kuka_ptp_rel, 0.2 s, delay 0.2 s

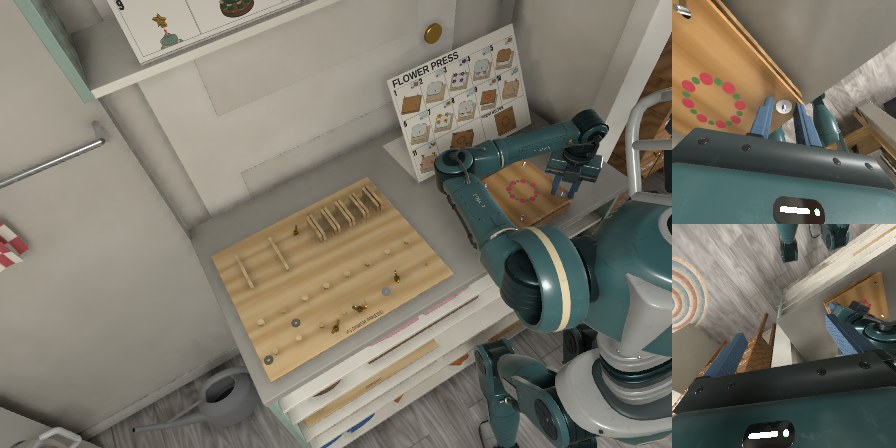R joints 156 51 -111 117 -41 101 -117, 286 -205 321, 0 0 -100, 0 100 0, 110. L joints 83 9 -83 100 -95 97 56, 375 -41 64, -1 -1 -100, -56 -83 1, 29. Torso joints 344. Base. Camera -301 538 980, 62 0 -79, -15 -98 -12

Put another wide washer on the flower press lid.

R: PTP_REL {A1 -0.05, A2 -0.30, A3 0.03, A4 -0.12, A5 0.07, A6 -0.08, A7 0.08}
L: PTP_REL {A1 -0.16, A2 7.50, A3 1.02, A4 6.47, A5 -0.05, A6 -0.24, A7 -1.19}
L: GRIP(32.0)
